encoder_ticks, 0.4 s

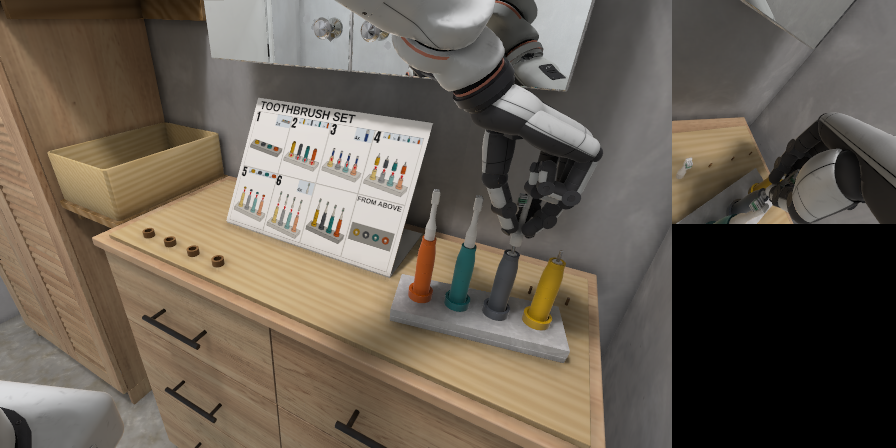R joints 56 18 94 -42 38 33, 408 -601 207, -4 -10 -99, 21 -97 9, 0, tips 22 55 176, 34 76 178, 8 75 178, -15 60 82, -31 58 75. Torso joints 520. Camera -77 -392 455, 87 9 -49, 11 -99 2
2681,2258,3112,1569,2484,2423,0,22,55,176,34,76,178,8,75,178,-15,60,82,-31,58,75,520

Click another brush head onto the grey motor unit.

2682,2264,3121,1561,2469,2441,0,22,60,175,33,74,177,8,72,176,-15,60,82,-30,58,74,520
